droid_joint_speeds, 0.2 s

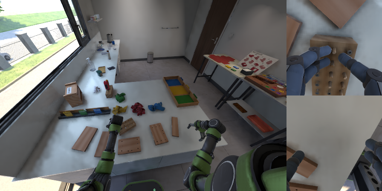R joints 45 7 101 38 -92 115, 441 -484 914, 0 0 -100, -89 -45 0, 106, tips 0 -62 145, 12 61 147, -12 61 147. L joints -11 8 95 -26 -70 -138, 574 172 892, 3 0 -100, 88 48 3, 13, tips 0 16 145, 12 -14 147, -12 -14 147. Torso joints 699. Base. Head -6 43. Camera 116 -10 1710, 72 -7 -69, -10 -99 0

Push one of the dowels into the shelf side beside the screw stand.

[0.00, 0.00, 0.00, 0.00, 0.00, 0.00, 0.16, 0.000, 0.000, 0.000, 0.000, 0.000, 0.000, 0.000, 0.000, 0.000, 0.01, -0.01, -0.03, 0.00, 0.04, 0.02, 0.90, 0.000, 0.000, 0.000, 0.000, 0.000, 0.000, 0.000, 0.000, 0.000, 0.000, 0.000, 0.000, 0.00, 0.00, 0.00]
